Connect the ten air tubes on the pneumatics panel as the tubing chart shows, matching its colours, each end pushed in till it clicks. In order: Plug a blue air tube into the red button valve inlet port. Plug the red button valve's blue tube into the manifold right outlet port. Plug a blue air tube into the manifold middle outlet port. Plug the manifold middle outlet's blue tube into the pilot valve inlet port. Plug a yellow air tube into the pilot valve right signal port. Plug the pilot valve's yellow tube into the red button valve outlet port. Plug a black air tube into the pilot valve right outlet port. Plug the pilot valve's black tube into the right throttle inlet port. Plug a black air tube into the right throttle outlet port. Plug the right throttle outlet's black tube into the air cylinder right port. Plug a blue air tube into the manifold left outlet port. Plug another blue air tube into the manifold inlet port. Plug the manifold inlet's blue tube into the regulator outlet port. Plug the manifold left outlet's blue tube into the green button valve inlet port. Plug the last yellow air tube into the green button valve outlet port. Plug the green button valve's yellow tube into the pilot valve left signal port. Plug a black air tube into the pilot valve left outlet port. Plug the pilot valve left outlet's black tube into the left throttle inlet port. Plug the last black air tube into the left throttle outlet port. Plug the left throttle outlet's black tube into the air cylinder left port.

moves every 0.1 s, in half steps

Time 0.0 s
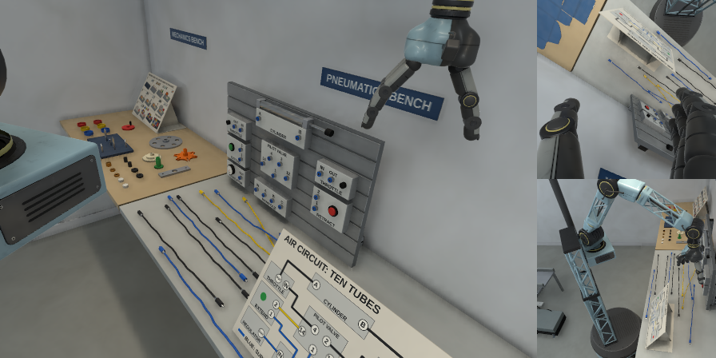C529 R577546401500600500405500533152t500408676i530590678m500590678r470590678e487423354

hold
Ri500503499r500503499
Ri500513494r500513494
Ri500520490r500520490
Ri500527483r500527483
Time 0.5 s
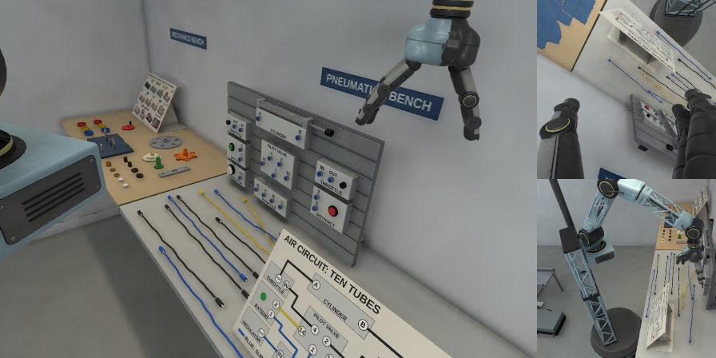C529 R577546401500600500405500533152t500408676i530602673m500590678r470602673e487423354

Ri500521485r500521485
Ri500513490r500513490
Ri500507494r500507494
hold
hold
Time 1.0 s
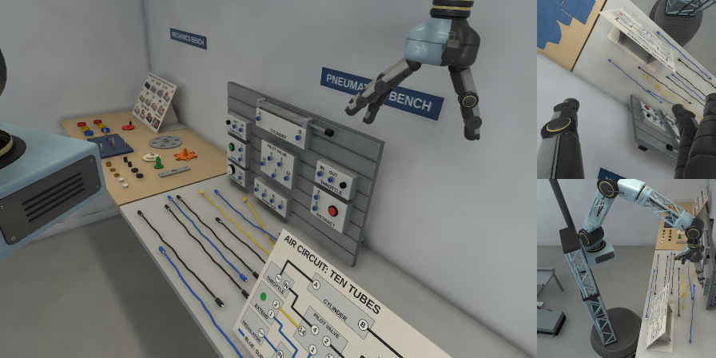C529 R577546401500600500405500533152t500407676i530624658m500590678r470624658e487423354

R486500509500502500500t500504500m500497500
R466502526501504498500t500507500m500493500
R438502547504508498500t500510500m500490500
R414504565504512498500t500510499m500490499
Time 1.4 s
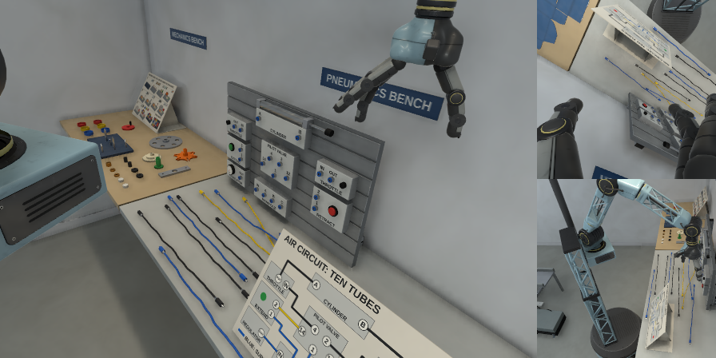C529 R572547405501600501406500535148t500413676i530625657m500584679r470625657e483420356

R403504575505514497500t500509499m500490499
R400504578507512498500t500508500m500490500
R397504572506512500500t500507500m500490500
R396504568506514500500t500507500m500490500
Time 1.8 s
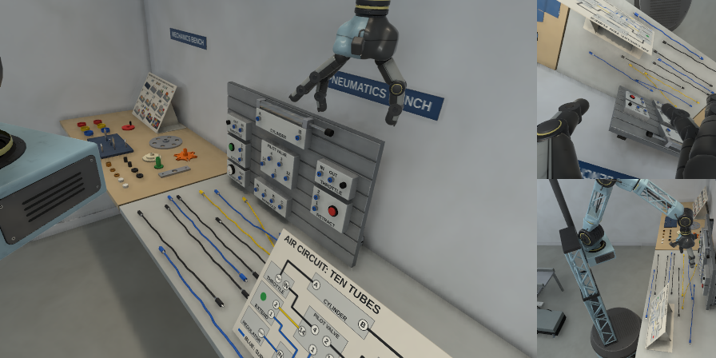C529 R548548423503600506411500545121t500425676i530625657m500569678r470625657e471414361

R393504566507514498500t500507500m500489500
R389504560505514497500t500507500m500489500
R385506553505514497500t500508500m500489500
R384506548507514498500t500508500m500489500
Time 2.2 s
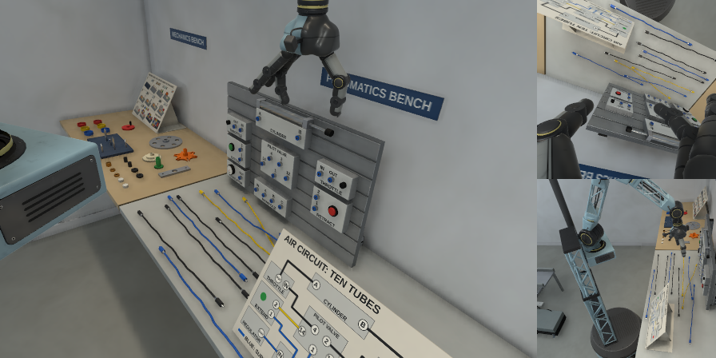C529 R524549436507599509417501555100t500433676i530625657m500556678r470625657e458408365

R382504541507514498500t500509499m500489497
R381504537505514497500t500509500m500489492
R377506531505514497500t500509500m500489488
R376506524505516497500t500509500m500490486
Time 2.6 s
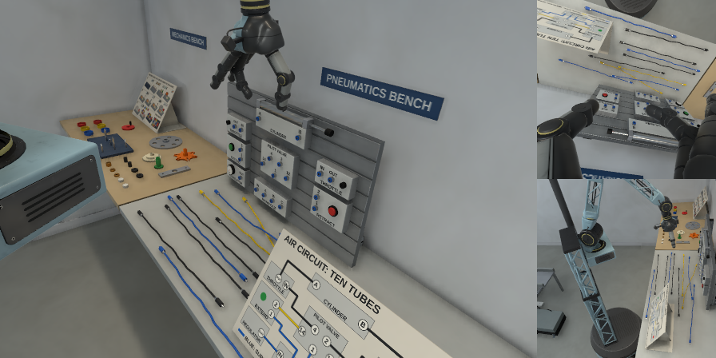C529 R498551445511599512424501564075t500443676i530625657m500540670r470625657e443403367

R379506517505516497500t500509499m500490490
R383506509505514497500t500510495m500490495
R387506505505514497500t500511490m500490499
R391506503504514495500t500511486m500490500
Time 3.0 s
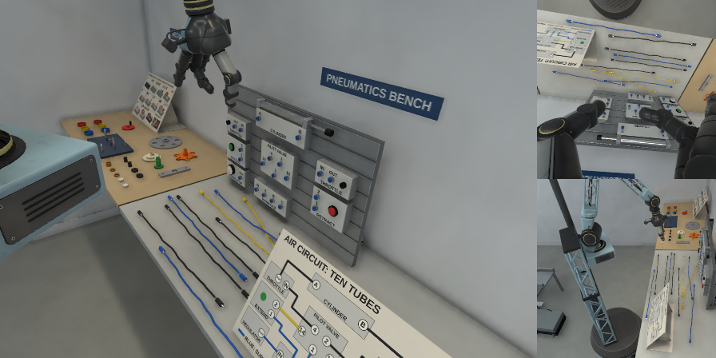C529 R473552448516597515432500573049t500455672i530625657m500528661r470625657e429400366

R398506501504512495500t500510486m500494499
R423504500504510498500t500509491m500494499
R452502500503506500500t500508496m500495500
R476502500t500506499m500496500
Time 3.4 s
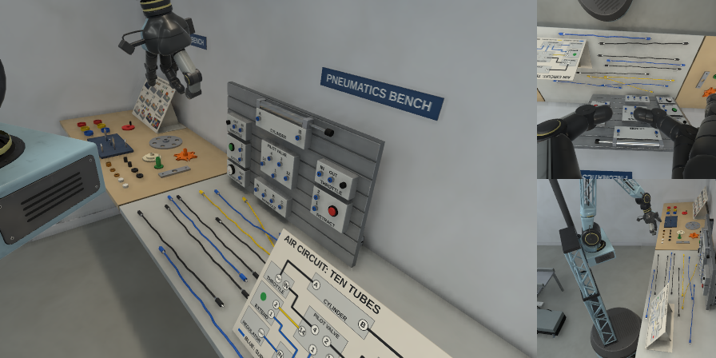C529 R455553448521596516438500578029t500468657i530625657m500520660r470625657e421399364

R490502499499502502500t500505501
Rt500506501
Rt500505500
Rt500505500
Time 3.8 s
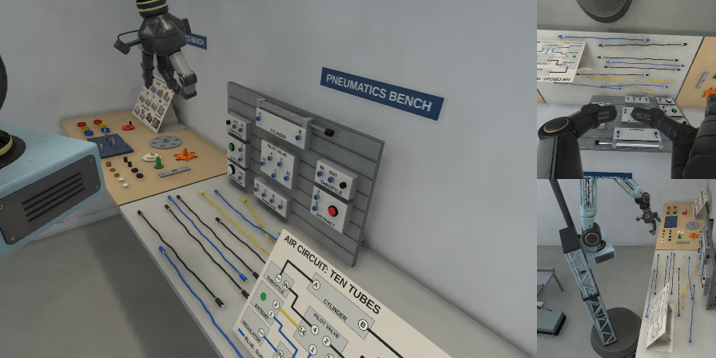C529 R454553448520597516439500579021t500474658i530625657m500518660r470625657e421399364

Rt500505500
Rt500501500
Rt500502499i500498502m500496499r500498502
Rt500501500i500500501m500499500r500500501 B501500500
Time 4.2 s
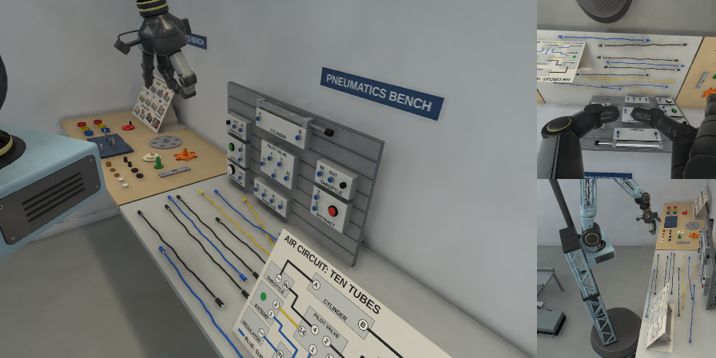C529 R454553448520597516439500579017t500477658i530625657m500518660r470625657e421399364

Rt500501499m500499499 B509500503
Rt500502500m500502500 B520500507
Rt500502500 B525500509
Ri500501499r500501499 B519500507
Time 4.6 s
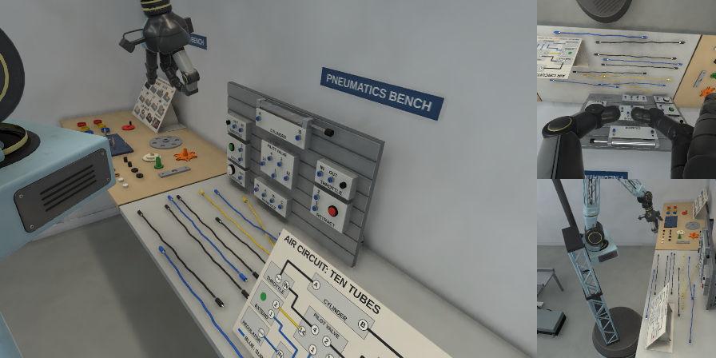C529 R454553455520597516437500578015t500479658i530623658m500517659r470623658e423399371

hold
hold
Ri500502498r500502498
hold
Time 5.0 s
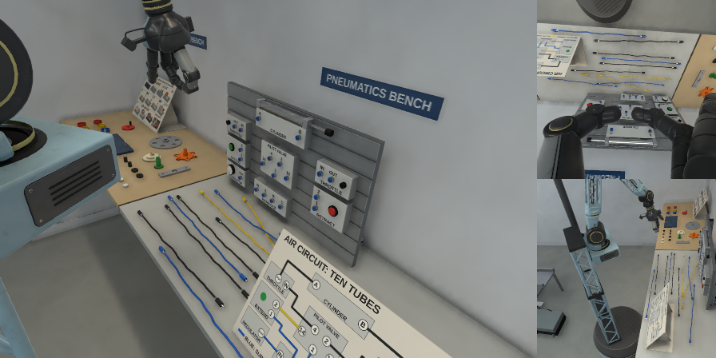C529 R454553457520597516437500577015t500480658i530623659m500518660r470623659e423399373

hold
hold
hold
hold
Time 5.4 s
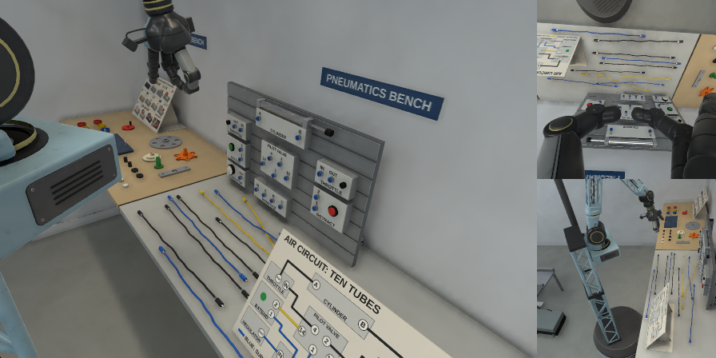C529 R454553457520597516437500577015t500480658i530623659m500518660r470623659e423399373

hold
R500502500
R499508499e500508500
R500518500e499518499
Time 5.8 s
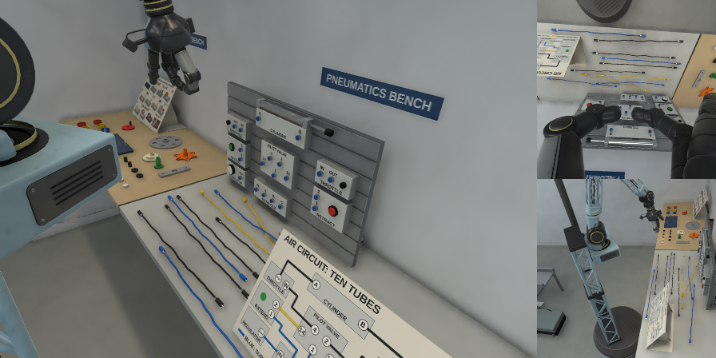C529 R454554457520597516437500577015t500480658i530623659m500518660r470623659e423399373

R500526500e499528499
R500534500e500534500
R501544499e502540504
R500552500e505544510
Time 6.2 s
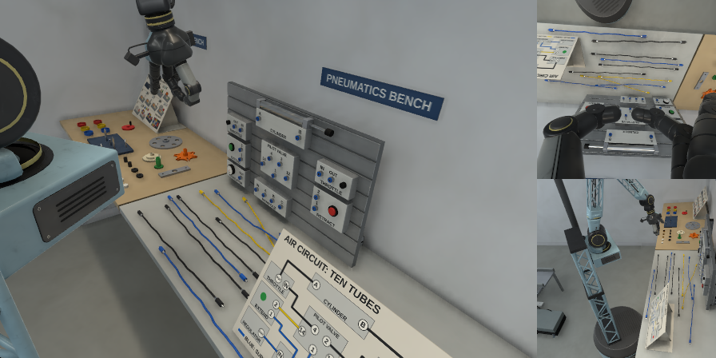C529 R454562457520597516437500577015t500480658i530623659m500518660r470623659e423406374

R500546500e503542506
R501540501e500540500
R500536500e499540499
R500540500e500540500
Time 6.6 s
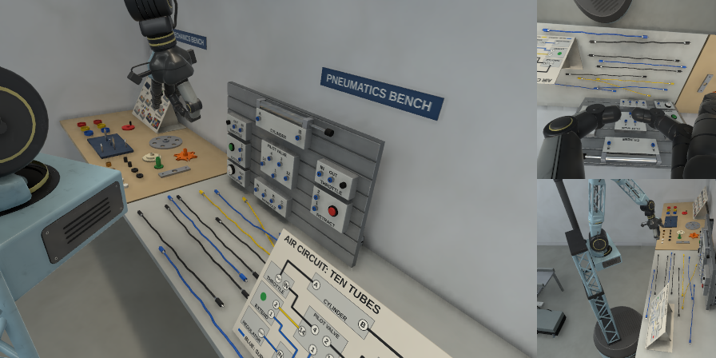C529 R454570457520597516437500577015t500480658i530623659m500518660r470623659e424416375

R500538500e500540497
R500540500e499540499
R500538500e499540499
R500540500e500540500
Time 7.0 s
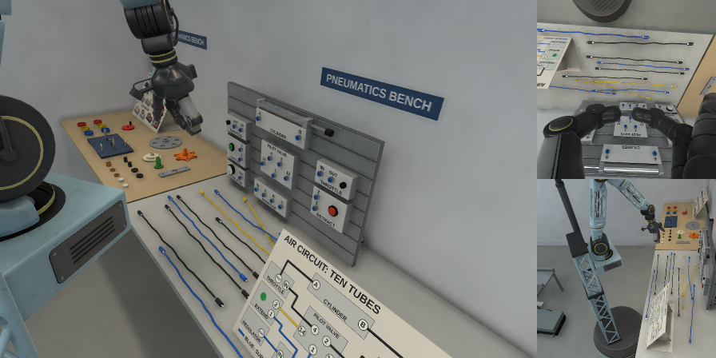C529 R454580457520597516437500577015t500480658i530623659m500518660r470623659e424424375

R500540500e501540499
R500542500e500542500
R500542500e500542500
R500540500e499542499
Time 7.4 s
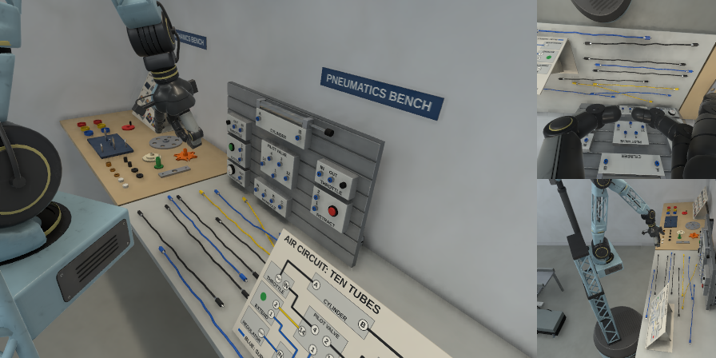C529 R454588457520597516437500577015t500480658i530623659m500518660r470623659e424433375

R501540499e500540497
R500540500e499540499
R500542500e500542500
R500542500e500542500
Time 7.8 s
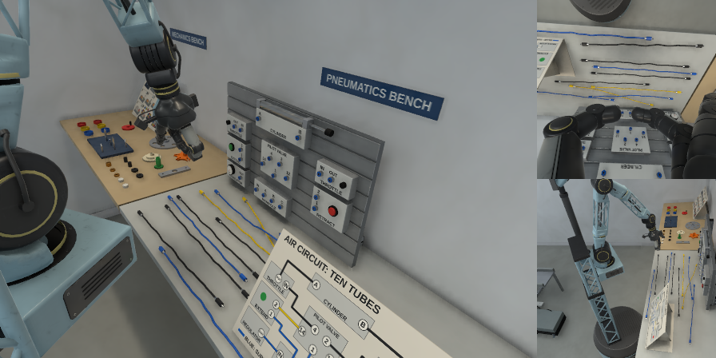C529 R454597457520597516437500577015t500480658i530623659m500518660r470623659e424443375

R501542499e500542500
R500540500e500542500
R500540500e500542497
R500538500e498542496
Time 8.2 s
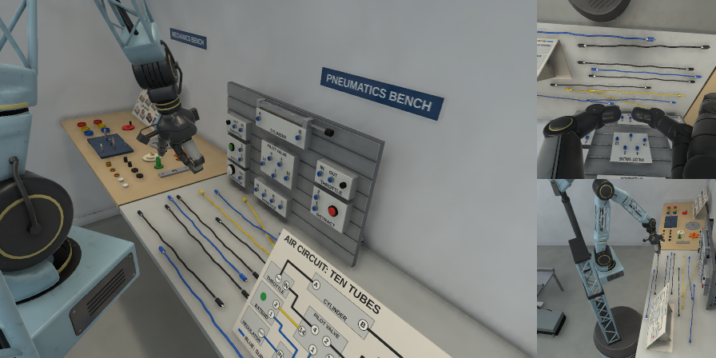C529 R454606457520597516437500577015t500480658i530623659m500518660r470623659e424452375

R500532500e497540492
R500522500e497530492
R500512500e498518496
R500506500
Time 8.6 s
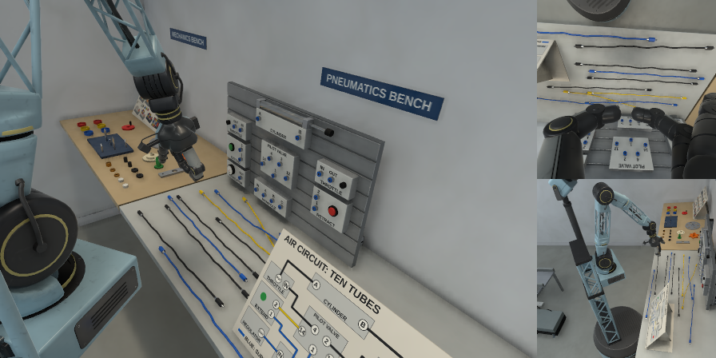C529 R454612457520597516437500578015t500480658i530623659m500518660r470623659e423458373

hold
hold
hold
R505516510499488501500
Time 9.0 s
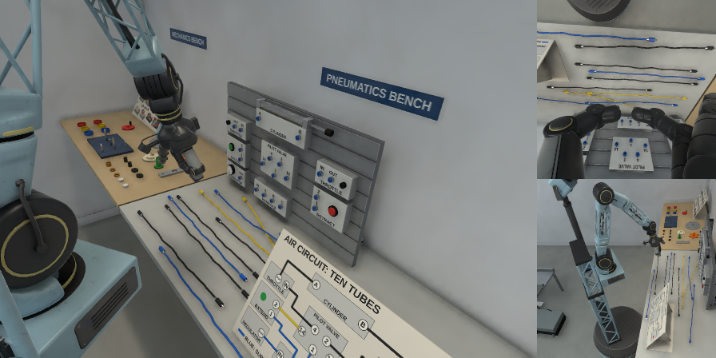C529 R454613457520597516437500577015t500480658i530623659m500518660r470623659e423458373

R510534525497472503500
R519554542495458506500
R524566551493446507500
R524570554493442507500
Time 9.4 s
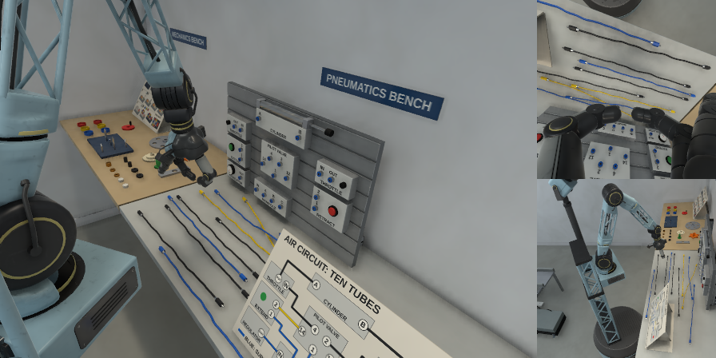C529 R457623465511598517417500555015t500480658i530623659m500518660r470623659e435463386

R524570554495442506500
R524570554495442506500e591558572
R522572556493442505500e574564576
R523574558492440503500e572570576
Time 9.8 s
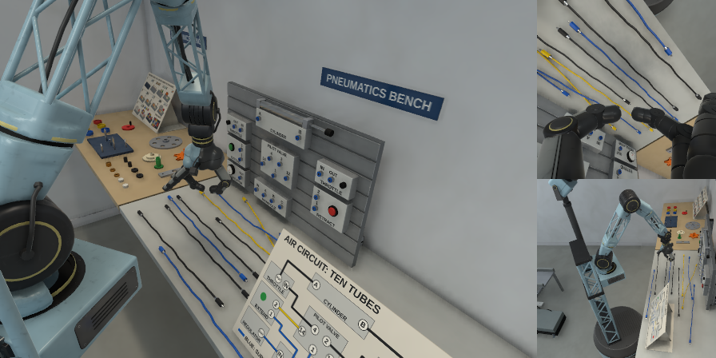C529 R462639477500599513401498514015t500480658i530623659m500518660r470623659e454476402

R523574558492440500500
R522572556492440500500
R522574556492440500500
R521574557493440499500
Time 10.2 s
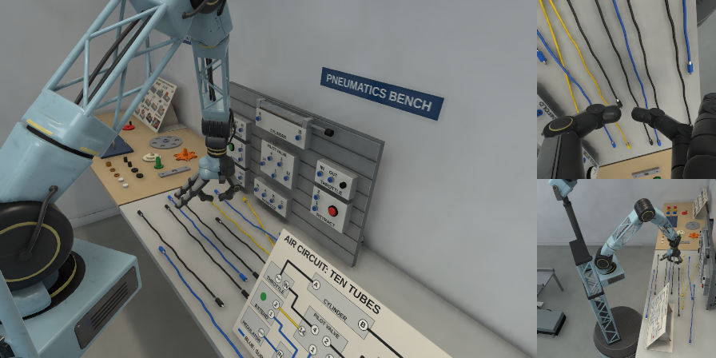C529 R467655490495600504405497468015t500480658i530623659m500518660r470623659e471494417

R520570556493442496500
R513552542496456496500
R508532527498474496500
R506514511500488497500
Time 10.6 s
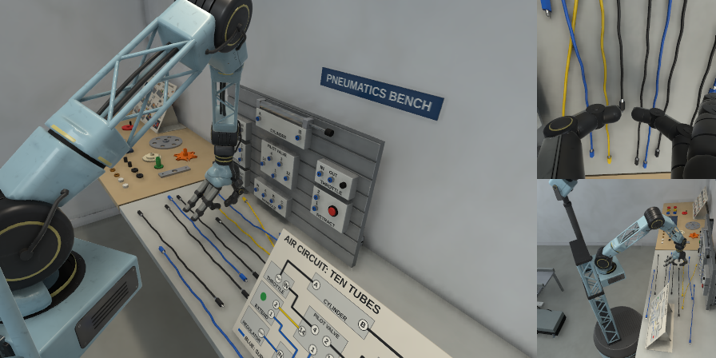C529 R471667499497600498421496439015t500480658i530623659m500518660r470623659e477509427

R502506504
hold
R500500500500500500500
R500498500
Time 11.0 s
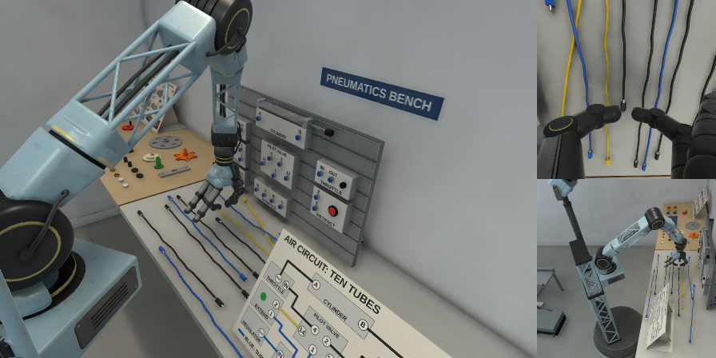C529 R471667499497600497422496437015t500480658i530623659m500518660r470623659e477510428

hold
hold
R505520494
R512540487
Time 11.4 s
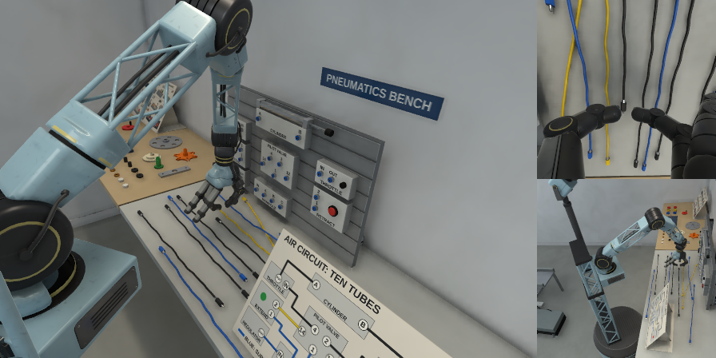C529 R471669499497600498422496437015t500480658i530623659m500518660r470623659e478511428

R520558481
R524564476501500499500
R519562479
R513552485
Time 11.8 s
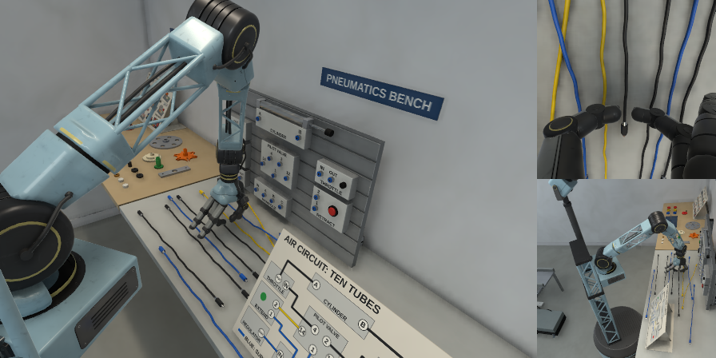C529 R476682495497600498422496437015t500480658i530623659m500518660r470623659e481518431

R507534493
R503518497
hold
hold
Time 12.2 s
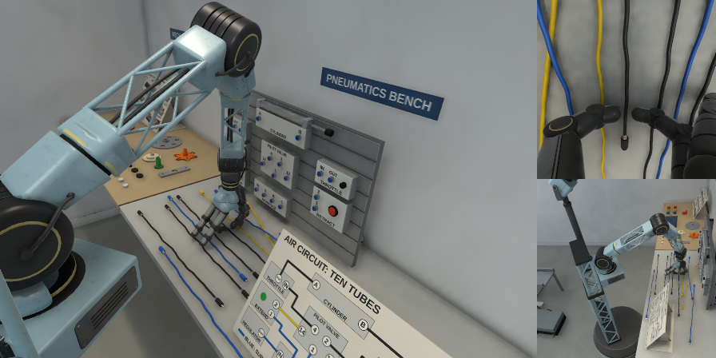C529 R477687494498600498422497437015t500480658i530623659m500518660r470623659e482521433

hold
hold
R499502501
R497504503
R497506503
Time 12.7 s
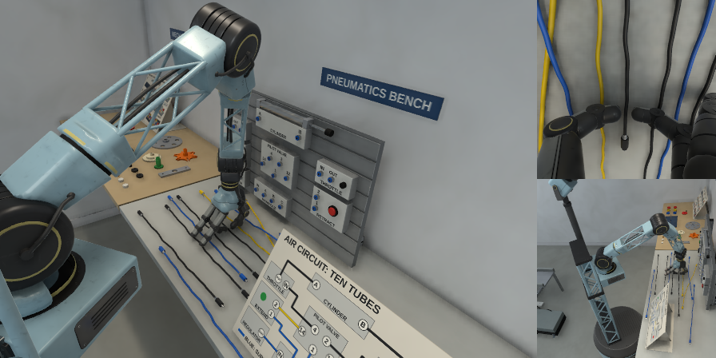C529 R476688494498600498422497437015t500480658i530623659m500518660r470623659e482522433

R497506503
R497506503
R497508503
R500500500
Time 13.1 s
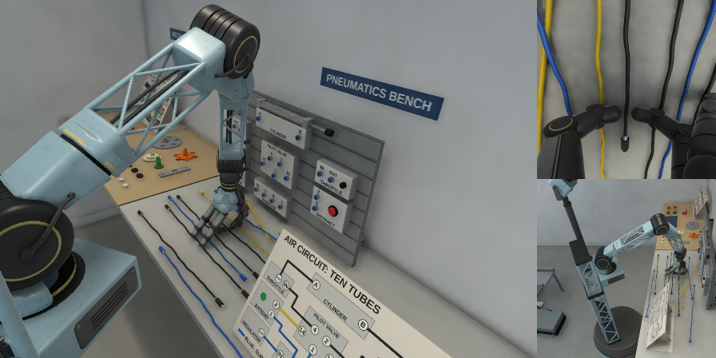C529 R476689495498600498422497437014t500480657i530623659m500518660r470623659e481523434

Ri500503497r500503497
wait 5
R499500499
R499498499t500502500i500502498m500499500r500502498
Rt500505500m500496500
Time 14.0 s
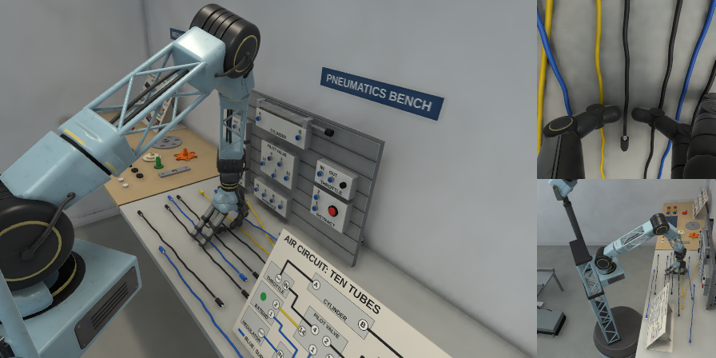C529 R476688495498600498422497437014t500480658i530622659m500518660r470622659e481522434

hold
Rt500504500m500496500
Rt500504500m500496500
Rm500496500
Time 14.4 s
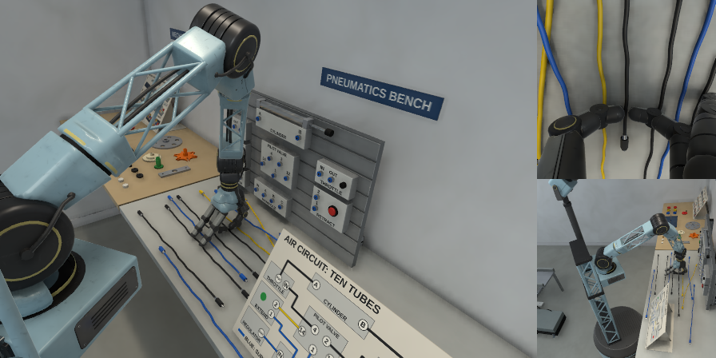C529 R476688495498600498422497437004t500485658i530621660m500513660r470622660e481522434

Rt500504500m500496500
Rt500504500m500496500
R500498500t500504500m500496500
R500490500t500505500m500495500
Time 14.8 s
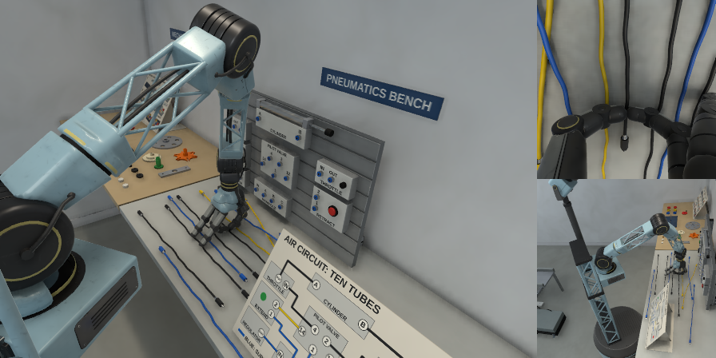C529 R476688495498600498422497437000t500488658i530621660m500510660r470622660e481522434

R500482500t500505499m500494499
R500474500t500507495i500502498m500489493r500501499
R500472500t500514490i500498501m500479485r500498502
R501482499t500519486i500495504m500472479r500494504
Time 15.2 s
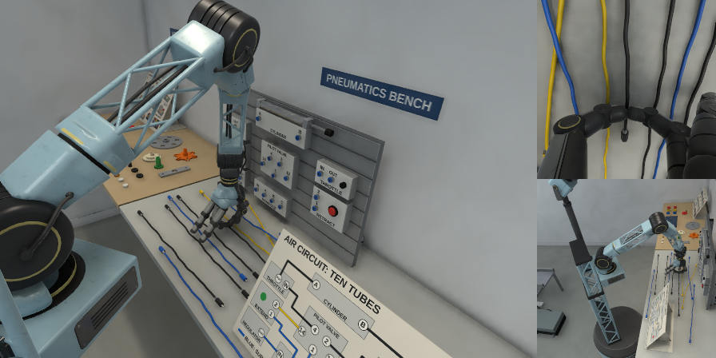C529 R476683495498600498422497437000t500489660i530619662m500509661r470620661e481519432

Ri500493505r500492506
Ri500495504r500492506
Ri500497502r500492505
R499500501i500499500r500492505
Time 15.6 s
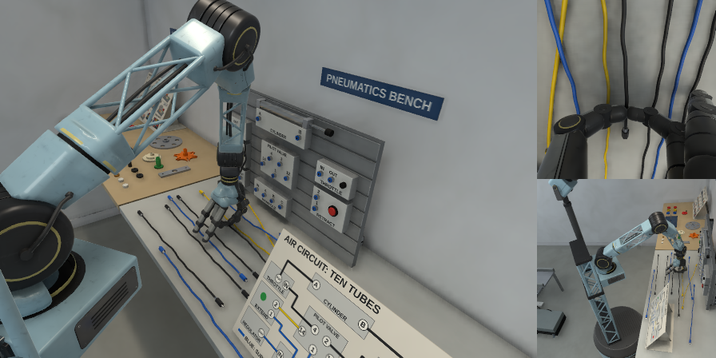C529 R476683494498600498422497437000t500489660i530609670m500509661r470610668e481518431

R488498516r500493504
R471498535i500501499r500492505
R449498559500498500500r500493504
R431500578
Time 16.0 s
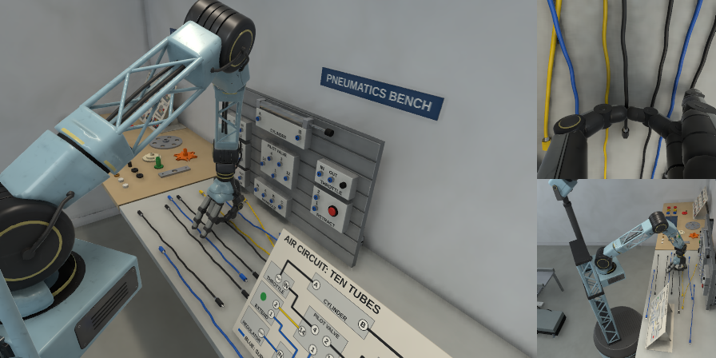C529 R470682502498600498423497437000t500489660i530603674m500509661r470601674e478520435

R422508586
R425516586r500498501
R445520563
R468520538r500498501
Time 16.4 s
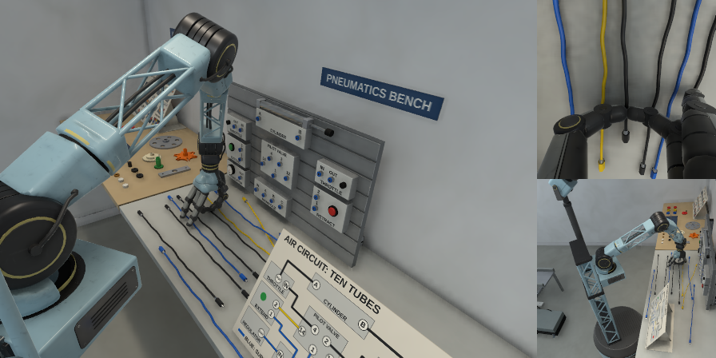C529 R455685519497600497423496436000t500489660i530603674m500509661r470598675e469529446

R487514515
R496508504
hold
hold
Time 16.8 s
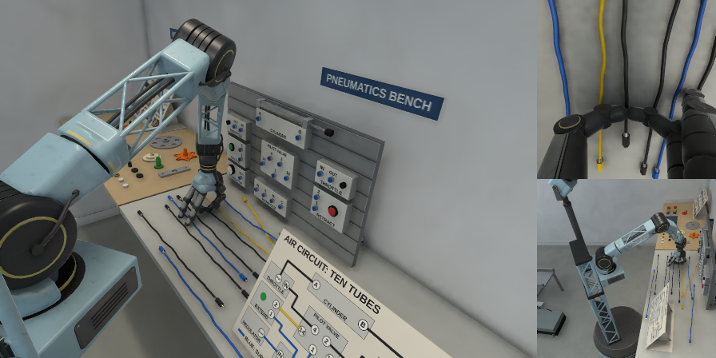C529 R453687521497600497423496436000t500489660i530603674m500509661r470599675e468531448

hold
hold
R500500500500500500500
hold
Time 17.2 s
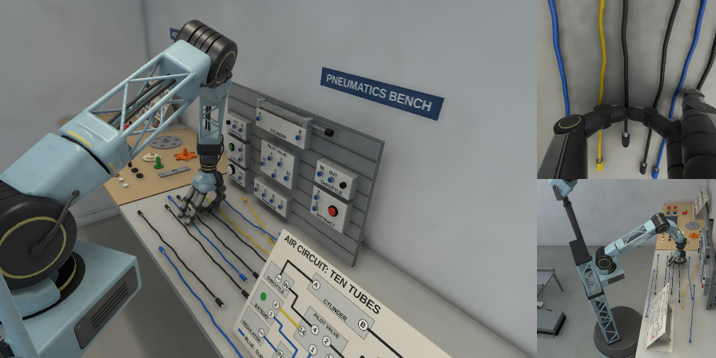C529 R453687521496600497423495436000t500489660i530603674m500509661r470599675e469531448

hold
hold
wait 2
Rt500517487i500503498m500474481r500500499
Rt500509491i500509494m500484488r500505497
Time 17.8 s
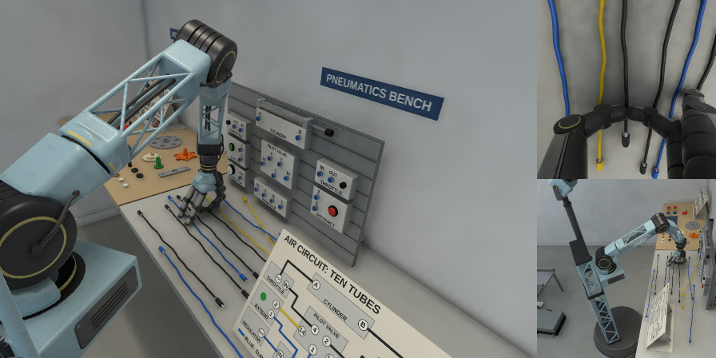C529 R453687521496600497423495436000t500489660i530602674m500509661r470598675e469531448

Rt500497496i500518487m500500496r500517490
Rt500491498i500516489m500508499r500523485
Rt500491499m500510500r500519486
hold
